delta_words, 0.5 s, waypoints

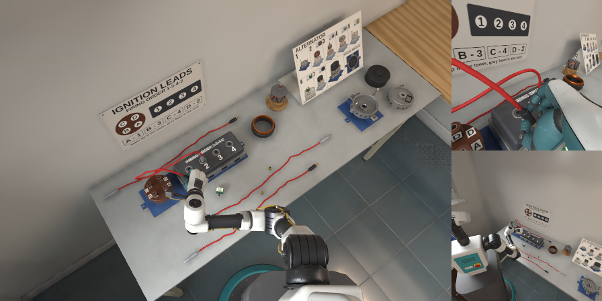R -161 1231 465, -40 82 40, 41 -23 88, 2, tips 16 33 107, 19 54 108, 7 46 62, -10 43 55, -22 42 50. Base. Camera 1374, -1 90 43, 100 1 0

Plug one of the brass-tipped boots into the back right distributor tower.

R left 67 up 21 away 2 tipaway 3 cw 8 tipleft 19 close 2t500504497i503488491m500500500r500500500l500500500 B500500500
